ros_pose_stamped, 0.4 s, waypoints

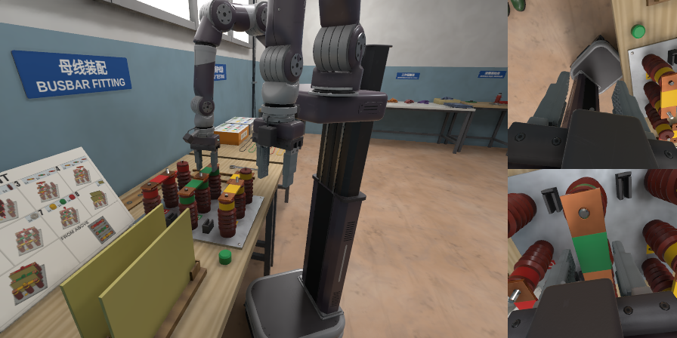R 387 -63 1015, 0 0 -100, -86 51 0, 50. L 271 327 1136, 1 1 -100, 56 -83 0, 56. Base. Camera 450 766 1351, -26 -88 -39, -96 28 1
right_pose: {position: {x: 0.3870, y: -0.0626, z: 1.0146}, orientation: {x: 0.494, y: -0.869, z: 0.001, w: 0.000}}
right_gripper: {position: 0.0496}
left_pose: {position: {x: 0.2710, y: 0.3268, z: 1.1364}, orientation: {x: -0.957, y: -0.290, z: -0.005, w: 0.003}}
left_gripper: {position: 0.0560}
base: {forward: 0.0000, left: 0.0000, turn_left: 0.000}

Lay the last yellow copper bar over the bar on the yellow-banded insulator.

right_pose: {position: {x: 0.3863, y: -0.0628, z: 1.0598}, orientation: {x: 0.495, y: -0.869, z: 0.001, w: 0.001}}
left_pose: {position: {x: 0.2705, y: 0.3267, z: 1.1365}, orientation: {x: -0.957, y: -0.290, z: -0.005, w: 0.004}}
base: {forward: 0.0000, left: -0.0002, turn_left: 0.000}
